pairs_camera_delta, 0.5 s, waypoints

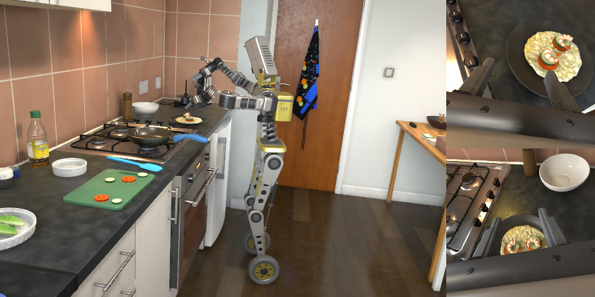R -206 -473 2659, -84 55 -6, -25 -30 92, 52. L -199 -266 2483, -63 36 69, 68 -18 71, 75. Base. Camera 618, 6 -96 -29

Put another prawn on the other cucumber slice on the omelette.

R: position x=+0 y=+1 z=+0 rotation rx=+0.1 ry=+0.0 rz=+0.0 | L: position x=+2 y=+0 z=-19 rotation rx=+0.9 ry=-2.0 rz=+0.6 | base forward=+0 left=+0 turn_left=+0.0
